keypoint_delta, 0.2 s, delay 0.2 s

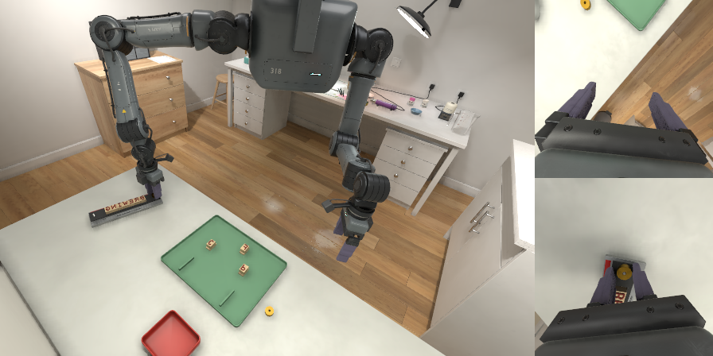R -384 741 770, 0 100 0, 84 0 -54, 32. L 273 603 468, -11 99 -8, 14 10 98, 94. Base. Camera 1580, 6 63 78, 100 -10 0

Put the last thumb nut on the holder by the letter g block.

R500491500496500503504500498 L500500500 B500500500
